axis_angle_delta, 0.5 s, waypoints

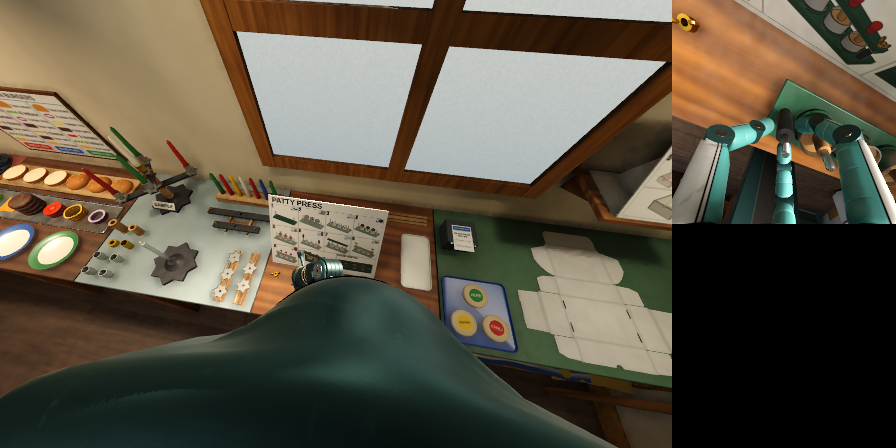R 288 135 74, -2 -1 -100, -4 -100 1, 29, tips 0 -22 152, 21 12 152, -19 11 153. Base. Camera 97 11 887, 50 9 -86, 17 -99 0

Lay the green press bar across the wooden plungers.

position: 0.0 0.0 2.3; rotation: 0.33 -0.94 0.10 0.2; gripper: 4.3; thumb: 0.0 -1.0 0.0; index: 0.6 0.4 0.0; middle: -0.9 0.6 -0.1
base: 0.0 0.0 0.0
